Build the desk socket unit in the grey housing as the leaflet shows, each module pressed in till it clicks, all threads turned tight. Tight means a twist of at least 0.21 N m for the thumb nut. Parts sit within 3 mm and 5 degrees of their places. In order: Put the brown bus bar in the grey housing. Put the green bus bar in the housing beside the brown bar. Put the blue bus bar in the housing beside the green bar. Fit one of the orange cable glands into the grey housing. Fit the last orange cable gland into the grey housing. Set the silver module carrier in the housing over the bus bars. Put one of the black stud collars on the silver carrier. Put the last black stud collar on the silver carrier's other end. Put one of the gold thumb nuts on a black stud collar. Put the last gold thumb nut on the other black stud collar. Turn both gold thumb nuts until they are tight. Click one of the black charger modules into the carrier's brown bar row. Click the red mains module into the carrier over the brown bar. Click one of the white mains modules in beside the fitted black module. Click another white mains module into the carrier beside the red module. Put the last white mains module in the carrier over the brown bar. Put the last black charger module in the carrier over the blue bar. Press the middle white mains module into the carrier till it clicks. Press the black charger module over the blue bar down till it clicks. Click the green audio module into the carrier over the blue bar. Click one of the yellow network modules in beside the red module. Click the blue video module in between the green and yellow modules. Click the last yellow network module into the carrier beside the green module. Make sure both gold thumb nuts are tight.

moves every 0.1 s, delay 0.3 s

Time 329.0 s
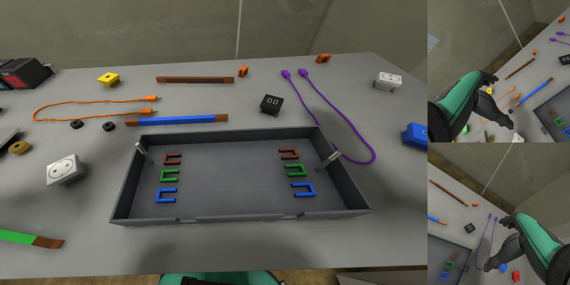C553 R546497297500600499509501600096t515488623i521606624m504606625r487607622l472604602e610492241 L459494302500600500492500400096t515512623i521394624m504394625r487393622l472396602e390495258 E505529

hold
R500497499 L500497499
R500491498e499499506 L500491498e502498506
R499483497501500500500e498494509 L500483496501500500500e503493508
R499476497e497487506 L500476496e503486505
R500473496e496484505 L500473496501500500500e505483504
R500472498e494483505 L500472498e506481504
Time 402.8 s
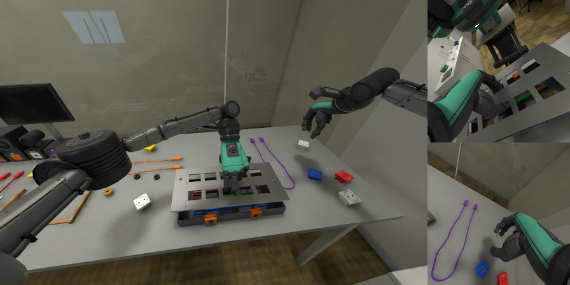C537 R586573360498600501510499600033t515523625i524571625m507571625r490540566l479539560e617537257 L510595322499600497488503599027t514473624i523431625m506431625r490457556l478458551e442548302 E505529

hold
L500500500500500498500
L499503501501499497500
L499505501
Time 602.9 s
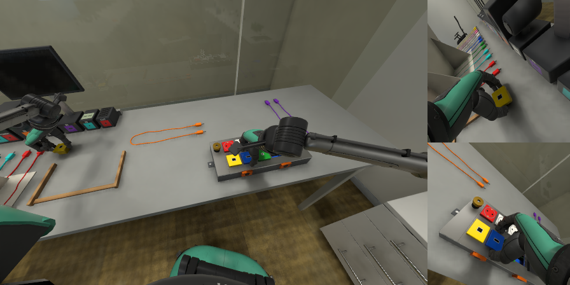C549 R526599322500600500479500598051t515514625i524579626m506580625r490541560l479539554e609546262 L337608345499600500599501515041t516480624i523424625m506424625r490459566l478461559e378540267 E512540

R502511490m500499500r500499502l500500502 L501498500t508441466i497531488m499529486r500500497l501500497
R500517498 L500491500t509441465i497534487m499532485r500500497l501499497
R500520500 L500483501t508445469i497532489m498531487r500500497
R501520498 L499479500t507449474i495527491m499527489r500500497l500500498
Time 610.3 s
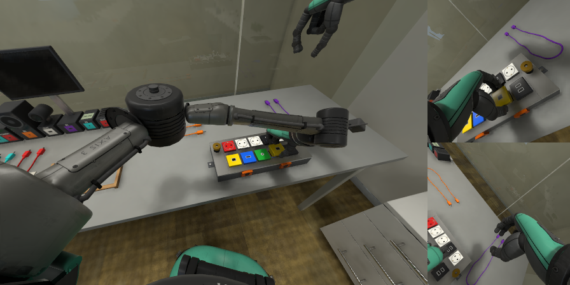C549 R561533362499600498446501584033t515523625i523571626m506571625r490540566l478539560e600519271 L552597329496600501519502402040t516481624i524426626m506426625r490457556l478459551e473542306 E512540

L500500499
hold
hold
hold
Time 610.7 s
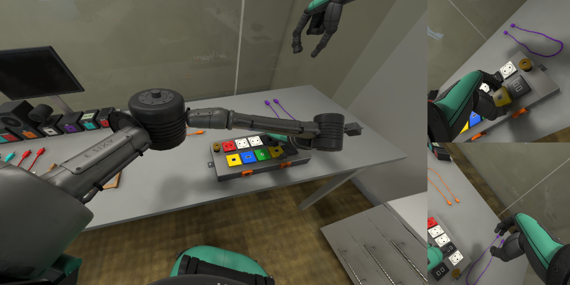C549 R561533362499600498446501584033t515523625i523571626m506571625r490540566l478539560e600519271 L552600329497600501519502402039t516481624i523426625m506426626r490457556l478459551e473543305 E512540

hold
L501499499
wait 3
L500500499t500488498i499506499m500506499
Lt500501500i500501500m500501500
Li500499500m500499500
L500500499t500502500i500499500m500499500
Lt500502500i500498500m500498500
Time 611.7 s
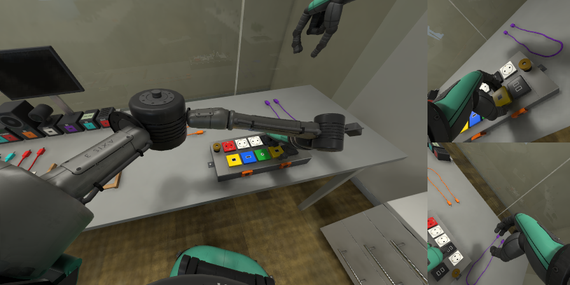C549 R561533362499600498446501584033t515523625i523571626m506571625r490540566l478539560e600519271 L552600329496600501519502402040t516481624i523426625m506426626r490457556l478459551e473543305 E512540

Lt500503500i500498500m500498500
L500499500t500503500i500497500m500497500
L500496500
L500489500i500499500
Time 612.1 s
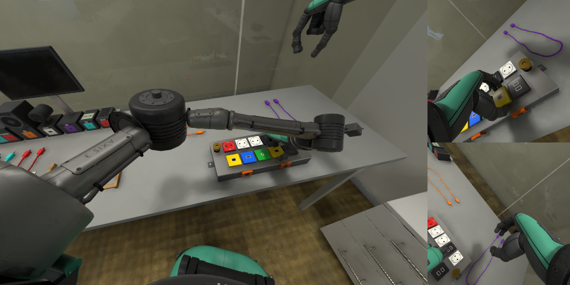C549 R561533362499600498446501584033t515523625i523571626m506571625r490540566l478539560e600519271 L552600329497600501519502402045t515483625i523423626m506423626r490457556l478459551e473543305 E512540

L500482498500500499500i500501500r500501502l500501501
L502486485499500496500i500501500m500500499r500500504l501502505
L504494474499500494500r500501504l500501504
L503504478499500495500r500502506l501502504
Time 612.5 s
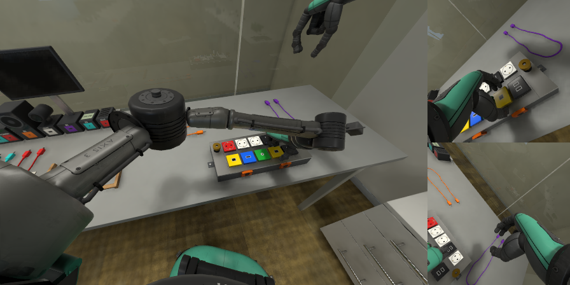C549 R561533362499600498446501584033t515523625i523571626m506571625r490540566l478539560e600519271 L552598329497600501519501402050t515486625i523421626m506421626r490457556l478459551e473543305 E512540

L502509491r500502505l500501504
L501516499t500499500r500500503l501500504e501504499
L500519500r500500502
L500519499i501499500r500500502
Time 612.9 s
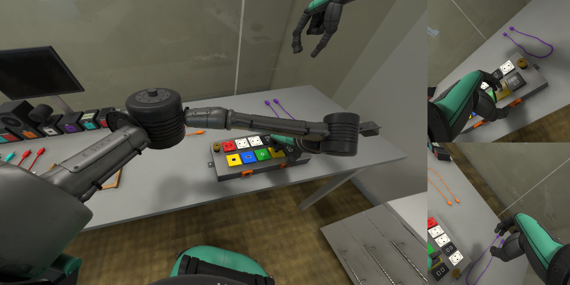C549 R561533362499600498446501584033t515523625i523571626m506571625r490540566l478539560e600519271 L554595321503600500519499402050t515486625i523421626m506421625r490459561l478461555e472543306 E512540

L500521498m501499502l500500501
L500521499i501498501
Lm501499503
hold
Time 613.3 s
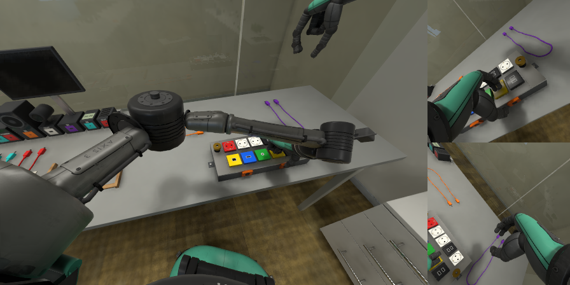C548 R562533362499600499446501584033t515523625i523571626m506571625r490540566l478539560e600519272 L554598322504600503520502402048t515485625i523422625m506422624r490459565l479461559e473544306 E512540

Lm500498504
Li501497502
Li501496502m500497504
R503503502500499500500 L500518499
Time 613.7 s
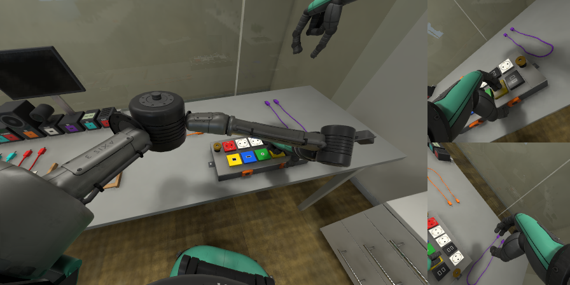C548 R562533362499600499446501584033t515523625i523571626m506571625r490540566l478539560e600519272 L554599322503600505520504402048t516485625i523423624m506422623r490459566l479461560e474545306 E512540

R506512497500495500500 L500507499494500501500m501497504
R511524491500490500500 L498492501494502502500i501496501m501497504
R516538483500484501500 L483477505495508502500i501497500
R518546476500480501500 L465465510497517501500t499497500i500504499m500504500e450479518
R517552472500478500500 L446470512499525500500t499495500i499510499m499510498e426479518
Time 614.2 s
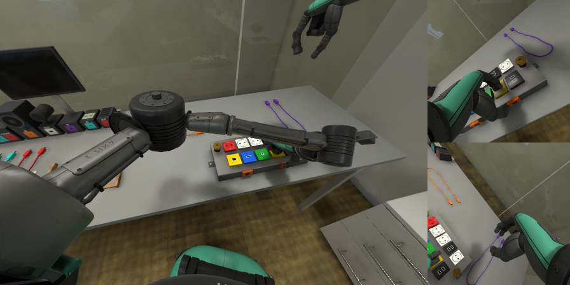C548 R562535361499600499444501583033t515523625i523571626m506571625r490540566l478539560e602520271 L554598322503600504520503402049t516485625i524421626m507421625r490459566l479461560e474544306 E512540

R515555473500479500500 L436482514499529500500t500495500i499506500e411486510
R514558477500481500500 L432493516499531500500t500496500i500506500m500505498e403493497
R514560480500484500500 L433497516499532500500t500499500i500501500m500502499e403496484
R511561484499488500500 L434500515500532500500t500494499i500505499m500504498r500500499l500500499e408498472
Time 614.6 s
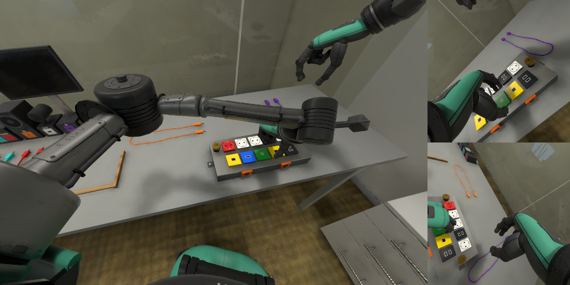C549 R569552352499600499424500565033t515523625i523571626m506571625r490540566l478539560e610531262 L541587324501600500499500400044t515483625i524423626m507424627r490459566l479461560e455537311 E512540

R508559489499491500500 L437503514500529500500t500498500i500501500m499500500r500501500l501500500e421499465
R504547494 L452508512500522500500t500494499i500504499m500502499
R502534498 L469512508500514500500t500501500i500499500m500498500r500500501
R501518499500500500500 L486510503500507501500t500501500m500499500
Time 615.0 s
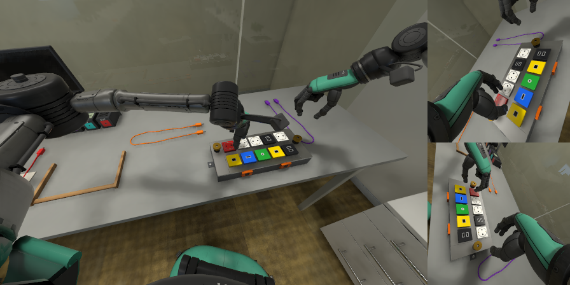C549 R574576343499600500411499546033t515523625i523571626m506571625r490540566l478539560e615541255 L514586330501600499456500410034t515479624i524429626m506430625r490459566l479461560e417536306 E512540

L495504502
R500500500
L500500500500500500500
hold
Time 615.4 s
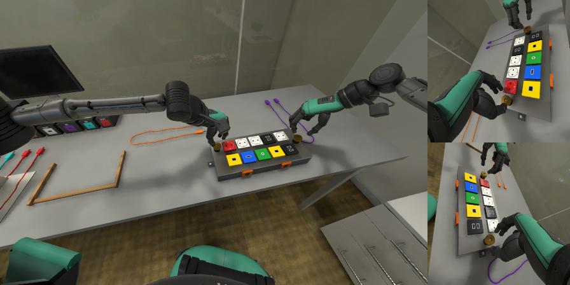C549 R575591342499600499410499543033t515523625i523571626m506571625r490540566l478539560e615547253 L500589333501600500436500423032t515476624i524430625m506430625r490460566l479461560e401536296 E512540

hold
R497506497 L499509500
R495512495 L498518500499500500500
R496515496 L498520499
R498512499t500503500i500497500m500497500 L500514500t500498500i500502500m500502500
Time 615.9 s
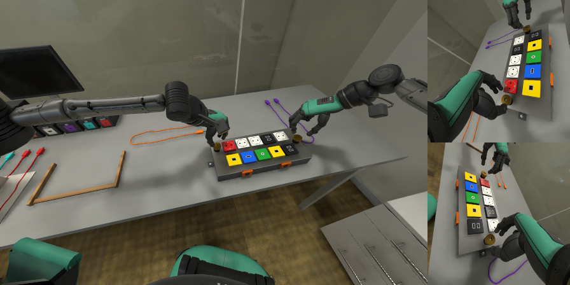C549 R575591342499600499410499543033t515523625i523571626m506571625r490540566l478539560e615547253 L500589334500600500436500423033t515477624i524429625m506429625r490460566l479461560e400536296 E512540

R500509500t500506500i500495500m500495500 L500509500t500496500i500505500m500504500
R500506500i500495500m500495500 L500506500t500496500
Rt500505499i500497499m500498499 Lt500496500i500505500m500504500
Rt502524492i499489497m500491496r500500498l501501498 Lt500496499i500502499m500502499
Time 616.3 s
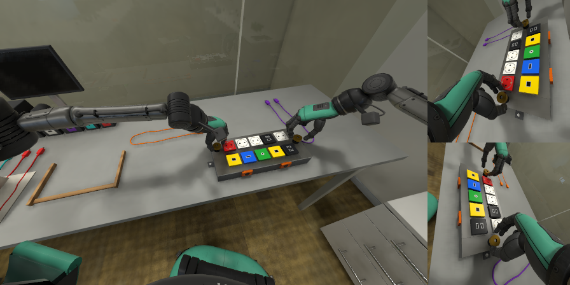C549 R574596341499600499410499543032t515524625i523570626m506570625r490540566l478539560e615549252 L499596334500600499436499423032t515477624i524429625m506430625r490460566l479461560e400539296 E512540

Rt505542479i498480492m499482491r500500497 Lt502476491i498512496m500511495r500500498l500500498
Rt508552467i496473488m499475487l501501497 Lt506456477i497523491m499522489r500500497
Rt510553463i496471486m499475486r500500497 Lt509447464i496529487m499528485r500500497l500500497
R498499499t510554462i491470486m500473486r500500497l500500498 Lr500500497
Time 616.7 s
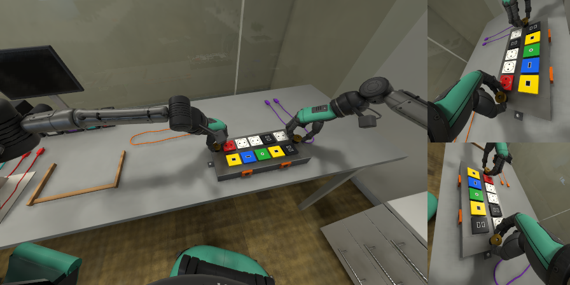C549 R574598341499600499410499543023t515528624i523566625m506566624r490541566l478539559e615549252 L499598334500600499436499423024t515473624i524434625m506433625r490460566l479461560e400540296 E512540

Rt511550466i490479490m502473486r500500497l500500498 Lt509448464i494530486m500529485r500500497l501500497
R498499502500503500500t511546473i493479491m503476489r500500497l500500498 L500499501500503500500r500500497
R498499503500517499500t510540479i495480492m501478490r500500497l500501498e507494490 L500500500500517500500t509450467i495529487m500528486r500500497l500499498e497491498
R500499504501534499500t511536484i499484494m503482492l500501498 L501501500500533500500t507455473i494525489m500524488r500500497l500500498
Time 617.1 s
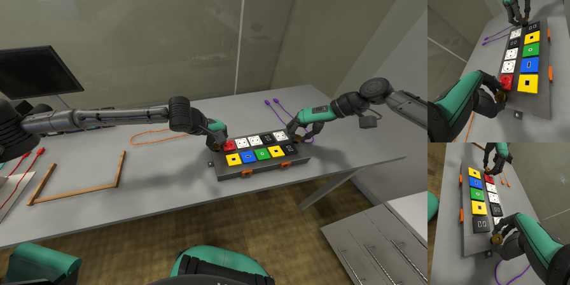C549 R574598340499600499409500543016t512532623i527561624m502565624r490541562l479540556e615549252 L499598334500600499436499423018t515468623i523436625m504435624r490460563l479461557e400540296 E512540

R501499505501539500500t511529489i500488496m506486494r500501497l500501498 L501500500500539500500t504461479i494521491m500521490l500500498
R501499504501533501500t512522493i498494498m504489496l500501498 L501500500500532500500t501467485i494517494m502517493r500499497l500499498
R502499504501523500500t515514497i498499500m502493498r500501497l500501498 L501500501500521499500t498475490i495514495m505512495l500499498
R500499501501512500500t513510498m500495498r499501498l500501498 L501500500500511500500t494483494i497511496m502509496l500499498
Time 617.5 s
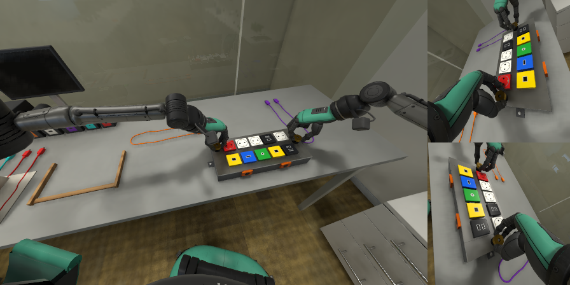C549 R574598340500600498421501561018t509530623i524561624m502565625r490540559l479541553e618548248 L499598334500600499421499439017t518468623i527437625m503436624r490460559l479460554e399537296 E512540

Rt512512498 L499500501500504500500t493484495i499509497m501507497r499499499
R499500500t514518495i498492498m499491497r499502500 Lt493481493i499510497m501509496l500499499
Rt507527490i498488495m500486494r500501501l500499501 Lt495470488i498515495m500514494r499498500l500499500
Rt506538482i497481493m499480491 Lt498459478i497522491m500520490r500498500
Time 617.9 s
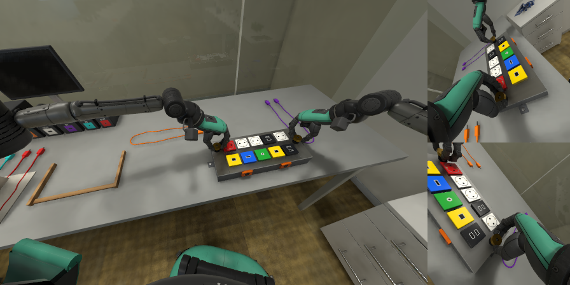C549 R574598341499600500445500583022t510528624i524564625m507566625r490542556l478542551e620546244 L499598334500600499405500468018t520469624i523436625m505436625r491459557l479459551e399537295 E512540

R500500500500501500500t506542479i497479492m499479490 Lt499455474i496524489m499523488
R500500500500510500500t506544476i497478491m499477489 L500500501500509500500t498456475i496524490
R501500501499521500500t506543477i497479491m499478489 L499499501500521500500t497457475i497523490m497522489
R500500500499525500500t505540480i497481492m496480491 L499499501500525500500t496458477i498521491m496521490
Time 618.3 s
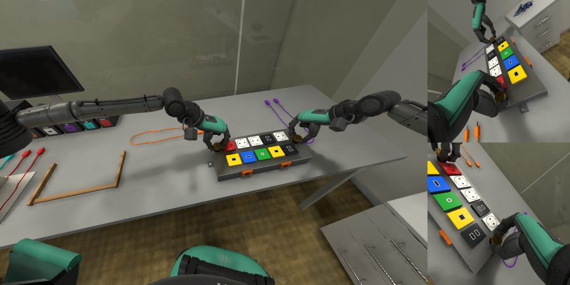C549 R574598341499600500445500584020t518530624i523563625m507565625r490543556l478541551e620546244 L499598334500600499405500469018t520469624i524437625m506435625r490457556l478458551e399537296 E512540

R501500500500523500500t507534485i497485495m494483493r500500499l501501499e501496499 L500499500500523499500t494462481i495517493m495518492e508502506
R502500501500516499500t510527490i498491497m497486494 L500499500500515499500t492469486i497514495m496515494r500500499
Rt512520493i498495498m498488495 L500499501500508500500t491473488i499514495m499514494
Rt512515496i498497499m497490497 Lt490475489i499513496
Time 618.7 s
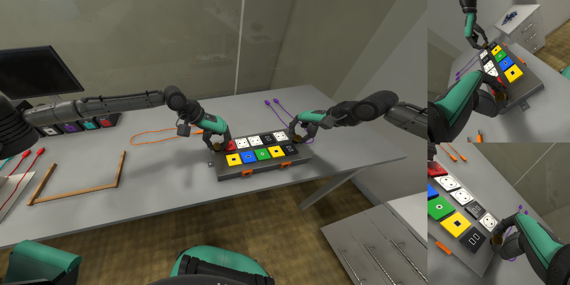C549 R573598340499600499464501593019t513530624i524561625m509566625r490543556l478541551e620546243 L499598334500600499401500489018t521469624i525438625m509435625r490457556l478458551e401539297 E512540

R503500501500501500500t510512497i498498499m498491497 Li498511497
Rt511517495i498495498m498487495r500500501l500499501 Lt490474489i498511496m500516493
Rt511528490i497489497m499483493 Lt490472488i497512496
Rt504537482i497482493m499476488 L500499502500510500500
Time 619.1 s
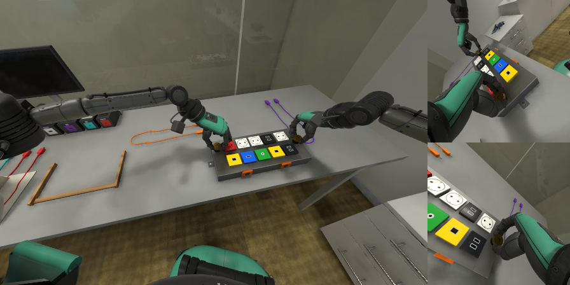C549 R573598340499600499477501597021t512529624i524562625m507568626r490543556l478542550e621545243 L499598333500600499400500503017t520468623i524438625m506434625r490457556l478458551e403539298 E512540

Rt501541476i497478490m499472485 L500499503501521500500
Rt498537479i497481491m499473486 L500500503501525500500t488472487m501517492
R504499501t496534482i497484493m499474487r500500499 L501500503501523500500
Rt493518490i497488495m498480491l500501500 L501499502500515500500
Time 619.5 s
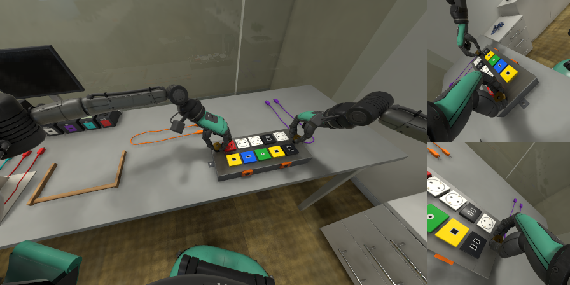C549 R573598340499600499477501597014t524535623i523561625m506567625r490543556l478541551e621545243 L499598333500600499400501507017t520468623i524438625m505434625r490457556l478458551e403539298 E512540

Rt492511495i499491497m499485494r500501499l500501499 L501499504501507500500t499470486i498514494
Rt492504499i499494499m501489496 Lm498517493
Rt491496503i499497500m500492498 Lt499472487i498512495
Rt490492504i500499500m499494498 L501498505501501500500t495475489
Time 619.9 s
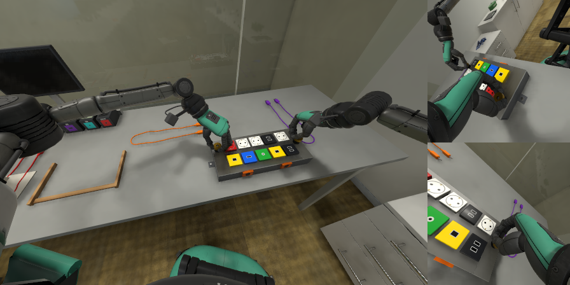C549 R572598341499600499477500597000t526549618i523557623m505563624r490543556l478541551e621545243 L499598333501600498407501536015t520467623i523440624m508434625r490457556l478458551e408541301 E512540

Rt489489504i499500500m499495499 L502498505501509500500
Rt489488504i500501500m499496498r500499501l501499501 L502499505501519500500t494477490i498511496e517499509
Rt489487504m500496498r500499502l501499502 L502499505501524500500t493479491m498516493
Rt489487504m500496498r500499503l501499503 L502498505501522500500t490482492i499510496m498514494
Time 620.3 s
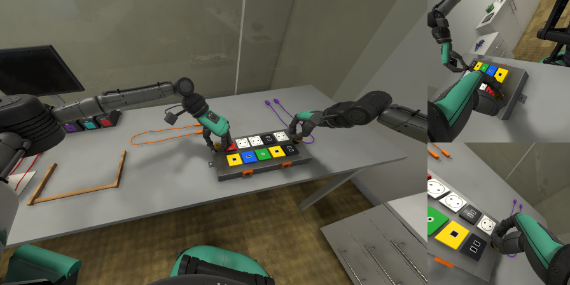C549 R572598341499600500477500597000t527549619i523559625m507564626r490544556l478542550e621545243 L499598333501600499408501538011t524463622i523441624m508434625r490457556l478458551e409542301 E512540

Rt489487505i500501500m500496499r500499503l501499503 L502499504501514501500t488485494i499510497m499512495
Rt489487505m500496499r500499503l501499503 L502498504500506501500t491486494i499508497m500510496
Rr500499503l500499503 Lt491487495i499507497m501509496
Rt489488504m500496499r500499503 Lt491488495
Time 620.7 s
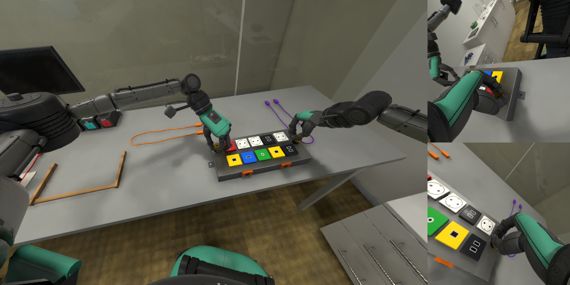C549 R572598341499600500478500597000t526547619i523560625m506565626r490542558l478541552e621545244 L499598333501600499422501563009t527462622i523440624m506436624r490457556l478458551e416543305 E512540

L502498504501500500500t494488495
R507502499t489486504i501502501m500498499r500500502l501500501 Lt493493498i499504499m500507498r500501502l500501501
R507499499t489482504i501506501m499502499r500500502l500500502 Lt491505501i499497500m500500499r500503503l501501504
R507499499t489480504i500509501m499505499 Lt490515503i500491501m500494500r500502508l501502507
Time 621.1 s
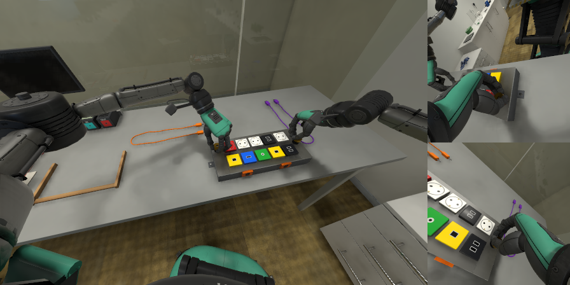C549 R572597341498600500478500597003t526545620i523561625m507565627r490541562l478540556e621545244 L499598333500600498425501567009t528461621i524439624m506436624r490457556l478458551e417543306 E512540

Rt490483502i500508500m500505499r500500502l500500502 Lt489516503i500490501m500493501r500503506l500501504
Rt494488500m500504499 Lt487515502m501493501r500500503
Rt498495500r500500502 L500499500t491507500m500497500r500500502l500500502
Rt500499500l500499501 Lt497501500i500499500r500500502
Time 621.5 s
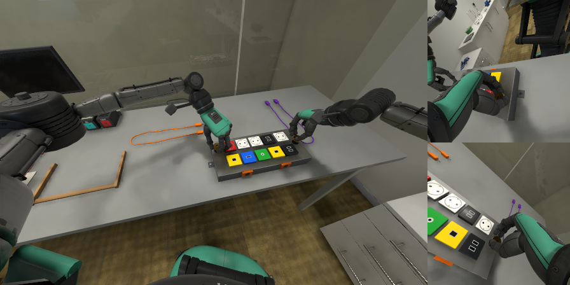C549 R573596341499600499478500598021t519531624i524566626m506568626r490541564l478540558e621545243 L499598334500600499425501567017t527466622i523435624m506434624r490460560l479460555e417543305 E512540

Rt501501500 Li500501500m500501500r500500502
R500499500500495500500 L500500499500492500500t501498500i500501500r500500502l500500501
R500501500500489500500 L500501500500480500500
R500502500500482500500t500501500 L500501500500466501500e473495487
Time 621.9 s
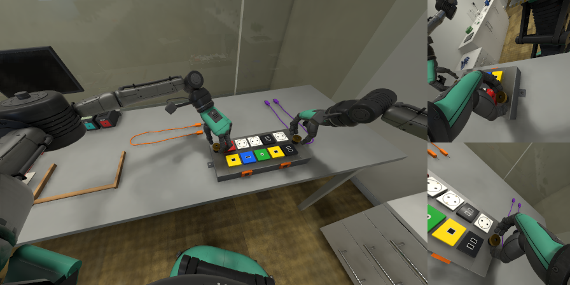C549 R574597341499600499478501598036t514521624i524571626m506571625r490541566l479539559e620545243 L499598334500600499425501567037t514480624i524428625m506428625r490460564l478460558e417542305 E512540

R500502499500476500500 L499500499500455501500l501501501
R500501500500473500500 L499500499500451500500
R500502500501474501500 L500500499500451499500e474488484
R500502501501475501500 L501500499500453500500
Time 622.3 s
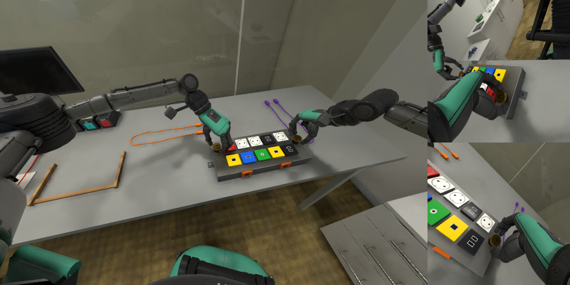C549 R574597341500600499464501593035t515522624i524571626m506571625r490541566l478539560e620545243 L499598334500600499411500545034t514478624i524429625m506429625r490460566l478460559e411542303 E512540

R501502500500476500500 L501500499500456500500
R501500500500477500500 L501500499500458500500e494508494
R500502500500480500500 L501500500500463499500i500498500e499517497
R500501500500484500500t500502500i500496500m500498500 L500500501500470500500t500498500i500500501m500503500
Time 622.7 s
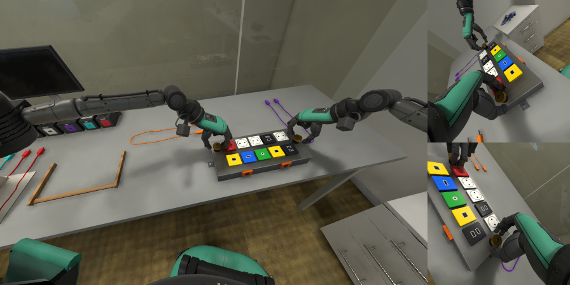C549 R574598340499600499433500575034t515522624i524571626m506571625r490541566l478539560e619546245 L499598334499600499402499479033t515478624i524430625m506429625r490460566l479461560e400537296 E512540

R500501500500491499500t500504500i500494500m500496500 L500500501500482500500t500495500i500504500m500505500
Rm500496500
Rt500504500i500494499m500496500 Lt500496500i500505500m500505500
R500500500500500500500t500504500m500496500 Lt500501500i500504500m500505500
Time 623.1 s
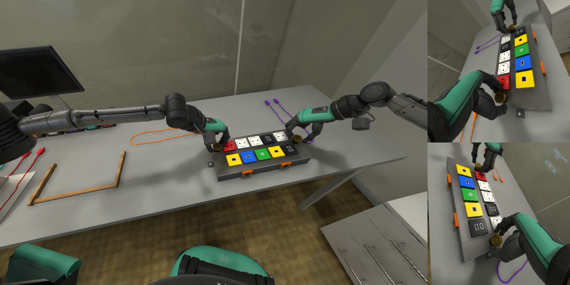C549 R574598341499600499415499553033t515523624i524570626m506571625r490541566l478539560e616548250 L499598334501600499425500434033t515478624i524430625m506429625r490460566l479461560e399540295 E512540

Rt500499500i500499500m500496500 Lt500499500i500499500m500501500
Rt501507498i499496499m500498499 Lt502484496i499506498m499507497r500499498l500500498
Rt502523492i498488496m500492496r500500497l501501498 Lt503469489i498514495m499514493r500500497l500500497
Rt504536485i497481493m499486493 Lt505461482i497519493m499520491r500500497
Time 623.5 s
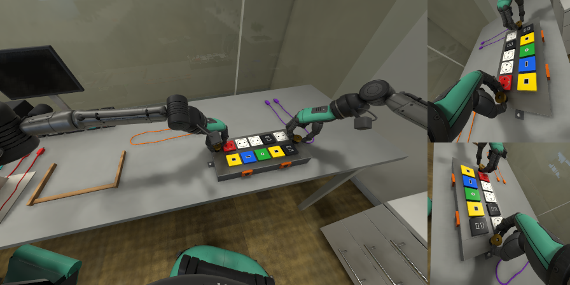C549 R574598341499600499413500550024t515526624i524565625m506565625r490541566l478539560e616548250 L499598334501600499429500429025t515475624i524435626m506434626r490460566l479461560e400541295 E512540

Rt503528490i498485495m499489495l501501497 Lt504465485i498517494m500518492r500500497l501499497
Ri498484495r499500497 Lt502472489i498515495m500516493r500500497
Rl500500498 Lt499474490m499515494r500500497l501499498
Rr500500497l500500498 Lt499470488i498515495m499517493r500500497l500500498
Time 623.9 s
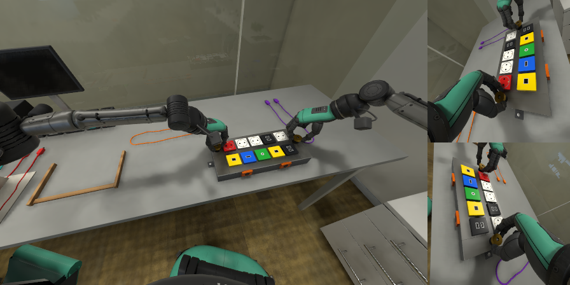C549 R574599341499600499414500550020t514529623i524564625m506564624r491541564l479540558e616548250 L499598334500600499429500429019t517470624i523436625m506435625r490460563l479461557e399541295 E512540

Rt504529489i497483494m500489496r500500497l500500498 Lt499466485i498517494m499518492l500500498
Rt505533486i496481493m500487495l500501498 Lt500463483i497519493m500520491r500499497l500500498
Rt505536484i496479492m500486494r500501497l500501498 Ll500499498
Rt505535484i496480492l500501498
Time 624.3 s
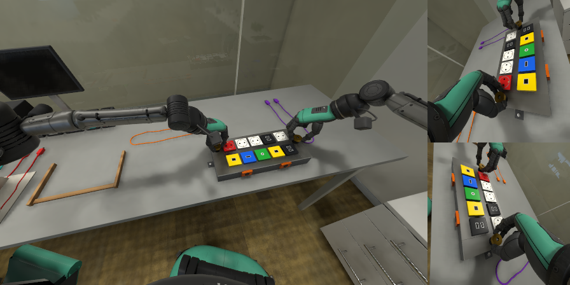C549 R574598341499600499414500550020t514529624i525564625m505563624r490541561l479540555e616548250 L499598334500600499430500429019t518470624i524436625m506435625r491460560l479460554e400541295 E512540

Rt504528490i497484494m500490496r500501497l500501498 Lt499463482r499499499l500499499
Rt504527490l500501498 Lt499464483i498518493m497519491l500499499
R500499499500503500500m501491496r500501499 L499500500500503500500t498465484i498517493r499499499
R500500499500518500500t504527490 L499500500500518501500
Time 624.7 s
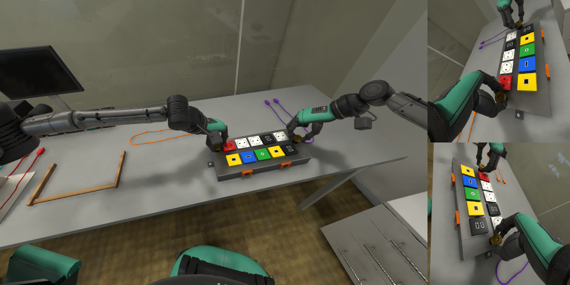C549 R574598341499600499414500550020t515529624i524564625m505563624r490541558l478541553e616548250 L499598334500600499430500429019t518470624i523437625m508435625r491459557l479459552e399541295 E512540

R500500499500533500500e511491482 L498500501500533501500
R499499499500535500500t506530488i497482494m499487495r499501500 L498500501500535500500t498464483i498519493r500498499
R500499500500527500500t510534486i497481493m499484493 L499500501500528499500
R500499501500516500500t514537483i497480492m498481491 L500500501500516499500t492466484i498520493m503519491
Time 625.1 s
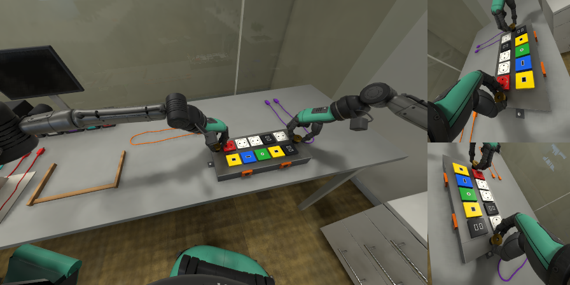C549 R574599341499600499423500563020t512529623i524564625m507564624r490542556l478542551e617548249 L499598333499600499420499441019t519470624i522436625m504436625r490458556l478458551e399540295 E512540

Rt517536483 L500499501500507499500t490468484
Rt518534485i496483493m499482492 Lt487469485i498518493m502517492
Rt518533486i495484494m500484493 Lt485471486i497516494m501516493
R499499500500501500500t517530487m501486494 L500500500500502500500t483475488i497512495m501514494
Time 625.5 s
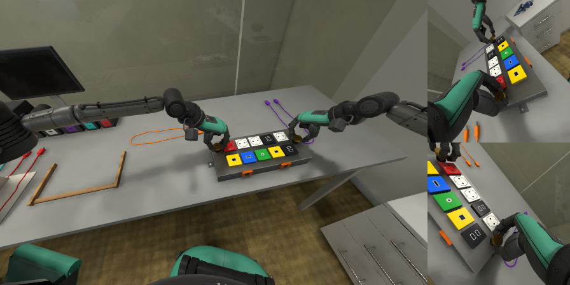C549 R574599341499600499447500585018t506530623i526561625m506565624r490543556l478542551e620546244 L499598334500600499405500469016t524467623i524437625m504436625r490457556l478458551e399540295 E512540

R499499499500511500500t516528489i494484494m500488495 L500500500500512500500t483477490i498511497m502513495
R499499499500524500500t517525491i495485494m500490496 L499500502501525500500t485477490i498508497m500515493
R498499499499528499500t517523492i495485494 L498499505501528499500t487475489m499516493
R500500501499525499500m500487495 L498499506501524499500t486476490i499505498
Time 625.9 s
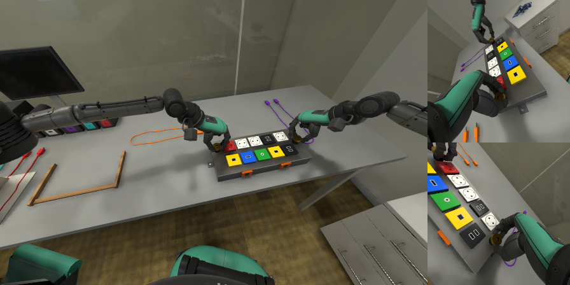C549 R574599341499600500448500585018t509530623i526563625m506564624r489543556l478542551e620546244 L500598333500600498404500471016t520468623i523440624m506435625r490457556l478458551e399540295 E512540

R501500502500516500500t508528489i496483493m500483493 L499499507500515500500t487472487i499507498m500520491
Rt498528487i497481492m500479490 L500499505500507500500t491468484i498511496m499523489
Rt493521489i498485494m500483492 Lt491468484i498511496m499522489
Rt492514493i498485494m500483492 Lt490469485i498510496
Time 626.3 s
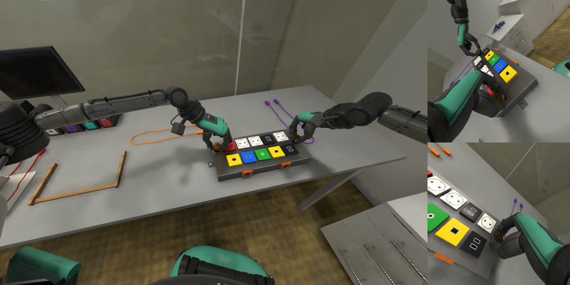C549 R573599341499600499479501598012t526536622i523560624m505566625r489543556l478542551e621545243 L500598333501600499400501505017t517468623i524440624m506433626r490457556l478458551e403542297 E512540

Rt494510496i498487496m500484494 Lt492474489i498508497m501520491
R506498498t493503499i499492497m501488496r500500501l501499501 Lt495489496i499503499m500509497
R506497498t491487505i500503500m501499499r500500502l501498503 L501498505t500500499i500499500m499500500
Rt488474507i501513501m501508500r501497506l501497506 L501497505t500501500i500499500m499499500
Rt488470507i501515501m501509500r500498508l500499505 Lt499501500i500499500m499498500
